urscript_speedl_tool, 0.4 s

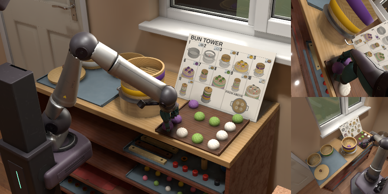R 43 1012 1441, 9 100 0, -1 0 100, 40, tips 15 19 124, 23 73 125, 6 74 125, -10 40 63, -21 39 57. Base. Camera 1045, -2 52 86, 100 5 0

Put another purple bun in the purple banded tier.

speedl(in_tool([-0.026, 0.081, -0.189, -0.01, 0.00, -0.07]), a=5)
rq_move(191)
set_thumb([0.000, 0.004, 0.000])
set_index([0.002, -0.003, 0.000])
set_middle([0.001, -0.006, 0.000])
set_ring([0.001, 0.002, -0.005])
set_little([0.000, 0.003, -0.007])
set_base([0.000, 0.000, 0.000])
